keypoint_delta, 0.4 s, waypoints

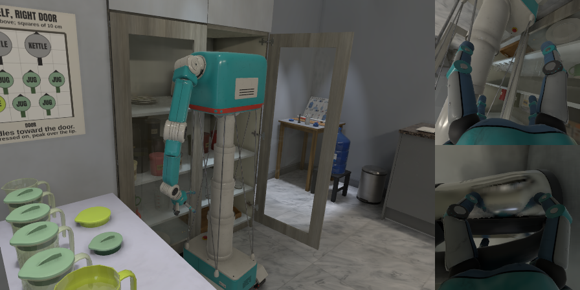R -251 219 2377, -64 18 75, -45 69 -56, 110, tips 0 -62 123, 61 0 123, 0 62 123, -63 0 123. L -142 743 1407, 28 69 67, -62 66 -42, 126, tips 0 73 123, 73 0 123, 0 -73 123, -73 0 123. Base. Camera 1430, 1 28 96, 100 -4 0

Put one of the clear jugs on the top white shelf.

R527492468503500504500507497t500497500i504500500m500503500r498500500 L500500500 B500500500
